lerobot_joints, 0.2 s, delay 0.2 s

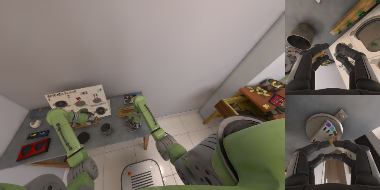R joints -16 -1 29 76 89 -152 -136, 401 -4 44, -30 31 -90, -73 -69 0, 8, tips 18 -13 131, 18 11 131, -18 6 130, -18 -7 130. L joints 24 -8 39 86 75 -133 -106, 511 274 121, 32 -32 -89, 76 65 4, 19, tips 18 18 146, 18 -17 146, -18 -18 146, -18 18 146. Torso joints 807. Base. Camera 108 -16 789, 62 -15 -77, -23 -97 0
{"right_j1.pos": -16.0, "right_j2.pos": -1.5, "right_j3.pos": 29.1, "right_j4.pos": 76.4, "right_j5.pos": 88.5, "right_j6.pos": -152.0, "right_j7.pos": -135.6, "right_grip.pos": 6, "right_thumb_x.pos": 18.4, "right_thumb_y.pos": -12.9, "right_thumb_z.pos": 131.1, "right_index_x.pos": 18.4, "right_index_y.pos": 10.6, "right_index_z.pos": 131.1, "right_middle_x.pos": -18.4, "right_middle_y.pos": 5.7, "right_middle_z.pos": 129.9, "right_ring_x.pos": -18.4, "right_ring_y.pos": -6.8, "right_ring_z.pos": 129.6, "left_j1.pos": 24.2, "left_j2.pos": -7.9, "left_j3.pos": 38.5, "left_j4.pos": 86.3, "left_j5.pos": 74.9, "left_j6.pos": -132.7, "left_j7.pos": -105.9, "left_grip.pos": 15, "left_thumb_x.pos": 18.4, "left_thumb_y.pos": 17.9, "left_thumb_z.pos": 146.5, "left_index_x.pos": 18.4, "left_index_y.pos": -17.4, "left_index_z.pos": 146.2, "left_middle_x.pos": -18.4, "left_middle_y.pos": -17.5, "left_middle_z.pos": 146.2, "left_ring_x.pos": -18.4, "left_ring_y.pos": 17.5, "left_ring_z.pos": 146.2, "t1.pos": 806.9, "forward.pos": 0.0, "left.pos": 0.0, "turn_left.pos": 0.0}

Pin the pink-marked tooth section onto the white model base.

{"right_j1.pos": -16.0, "right_j2.pos": -0.5, "right_j3.pos": 26.8, "right_j4.pos": 76.6, "right_j5.pos": 86.5, "right_j6.pos": -149.8, "right_j7.pos": -137.9, "right_grip.pos": 0, "right_thumb_x.pos": 18.4, "right_thumb_y.pos": -2.4, "right_thumb_z.pos": 125.0, "right_index_x.pos": 18.4, "right_index_y.pos": -5.4, "right_index_z.pos": 121.1, "right_middle_x.pos": -18.4, "right_middle_y.pos": -6.3, "right_middle_z.pos": 121.9, "right_ring_x.pos": -18.4, "right_ring_y.pos": 5.3, "right_ring_z.pos": 122.0, "left_j1.pos": 24.2, "left_j2.pos": -7.8, "left_j3.pos": 38.5, "left_j4.pos": 86.2, "left_j5.pos": 74.8, "left_j6.pos": -132.7, "left_j7.pos": -105.9, "left_grip.pos": 15, "left_thumb_x.pos": 18.4, "left_thumb_y.pos": 17.8, "left_thumb_z.pos": 146.4, "left_index_x.pos": 18.4, "left_index_y.pos": -17.7, "left_index_z.pos": 146.3, "left_middle_x.pos": -18.4, "left_middle_y.pos": -17.9, "left_middle_z.pos": 146.3, "left_ring_x.pos": -18.4, "left_ring_y.pos": 17.9, "left_ring_z.pos": 146.3, "t1.pos": 806.7, "forward.pos": -0.1, "left.pos": 0.0, "turn_left.pos": 0.0}
